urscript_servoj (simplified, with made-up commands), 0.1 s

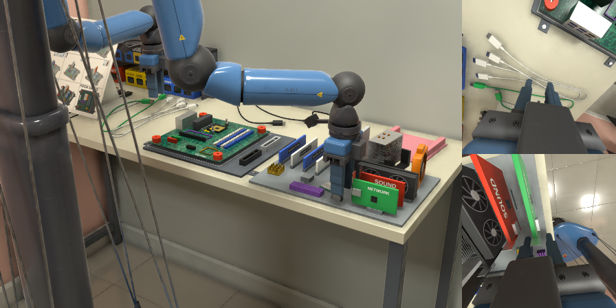R joints 55 2 85 0 -87 36, 290 -512 870, 0 0 -100, -100 0 0, 29. L joints -2 7 86 0 -93 -74, 482 200 909, 0 0 -100, -97 -24 0, 29. Torso joints 845. Base. Camera -798 -1001 1489, 74 53 -42, 58 -82 -3
right: servoj([0.9538, 0.0283, 1.4873, 0.0001, -1.5140, 0.6198])
right: rq_move(175)
left: servoj([-0.0371, 0.1260, 1.4945, 0.0038, -1.6174, -1.2883])
left: rq_move(175)
set_torso([0.845])
set_base([0.000, 0.000, 0.0000])

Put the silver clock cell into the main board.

right: servoj([0.9552, 0.0285, 1.4762, 0.0001, -1.5035, 0.6795])
right: rq_move(205)
set_base([0.000, 0.000, -0.0001])
